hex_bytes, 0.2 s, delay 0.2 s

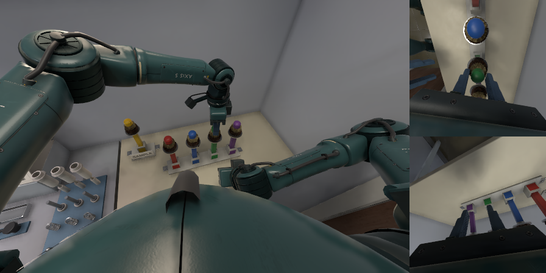R 91 482 236, -5 83 56, -100 0 -9, 41. L 40 413 374, 0 100 0, -2 0 100, 37. Base. Head -6 51. Camera 616, 0 78 63, 100 0 0

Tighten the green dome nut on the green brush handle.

8008008008008008009FD800800800800805C36D69800800800800800
